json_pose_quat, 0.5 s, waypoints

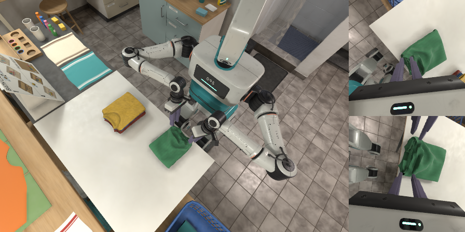R 344 -33 83, 22 21 -95, 97 4 24, 32. L 353 116 84, 21 -14 -97, 87 -42 25, 21. Base. Camera 673 207 980, -35 -26 -90, -70 71 7
{"right": {"position": [0.344, -0.033, 0.083], "rotation": [0.008, 0.674, 0.722, 0.155], "gripper": 0.032}, "left": {"position": [0.353, 0.116, 0.084], "rotation": [0.117, 0.841, 0.526, 0.054], "gripper": 0.021}, "base": [0.000, 0.000, 0.000]}

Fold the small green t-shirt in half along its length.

{"right": {"position": [0.343, -0.078, 0.116], "rotation": [-0.027, 0.589, 0.788, 0.178], "gripper": 0.038}, "left": {"position": [0.359, 0.133, 0.117], "rotation": [0.110, 0.895, 0.431, 0.027], "gripper": 0.052}}
